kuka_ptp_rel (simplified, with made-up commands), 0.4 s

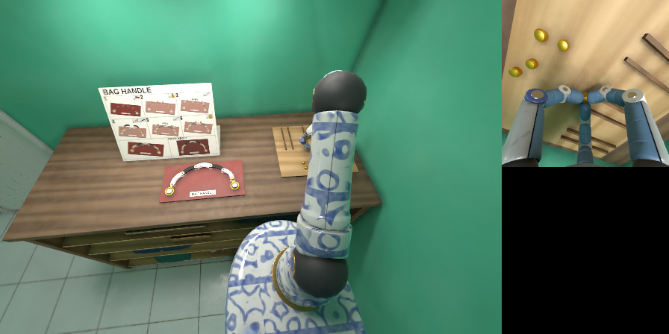R joints 10 45 -15 90 15 47 -32, 546 -181 25, 0 0 -100, 100 1 0, 8, tips 0 -12 132, 10 6 133, -11 6 133. Torso joints 518. Base. Head -6 56. Camera 11 144 711, 56 -6 -82, -10 -99 0

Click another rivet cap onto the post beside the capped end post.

PTP_REL {A1 -4.79, A2 -6.20, A3 -0.78, A4 4.21, A5 -1.49, A6 1.85, A7 4.44}
GRIP(0.0)
SET_thumb({thumb_x 0.0, thumb_y 1.0, thumb_z -1.1})
SET_index({index_x -2.2, index_y -0.9, index_z -1.2})
SET_middle({middle_x 2.8, middle_y -1.3, middle_z -1.0})
